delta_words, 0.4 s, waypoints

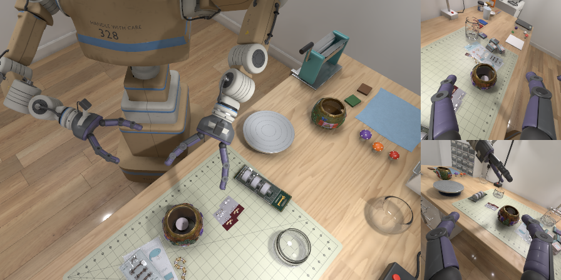R -232 646 408, 92 25 -32, -26 -23 -94, 118, tips 0 -68 146, 0 67 147. L -33 619 302, -42 55 -73, -91 -29 31, 126, tips 0 75 146, 0 -74 147. Camera 836, 0 84 54, 100 0 0

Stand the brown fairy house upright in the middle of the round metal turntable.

R right 1 down 37 tipaway 0 open 1t500500500i500500500 L down 39
